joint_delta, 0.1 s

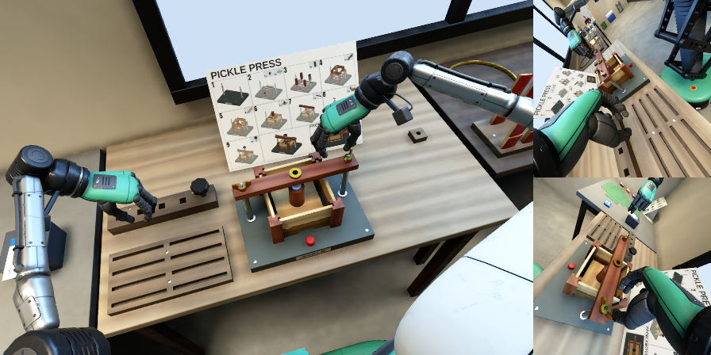R joints 83 34 -76 81 103 -67 -40, 535 -42 195, 0 0 -100, 14 99 0, 38, tips 13 24 123, 23 76 125, 6 77 126, -10 40 66, -21 39 60. L joints 71 61 -54 59 110 -101 -91, 490 425 197, 0 0 -100, 2 100 0, 19, tips 15 -30 125, 24 -64 125, 7 -64 125, -9 -40 66, -22 -39 59. Torso joints 306. Base. Camera 70 182 796, 59 -6 -81, -24 -97 -10

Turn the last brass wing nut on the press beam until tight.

R492541502560491510531507t499493501i500500500m500500500r500499499l500500499 L500501500502500500501499t500500499i500500500m500500500r500500500l500500500 B500500500
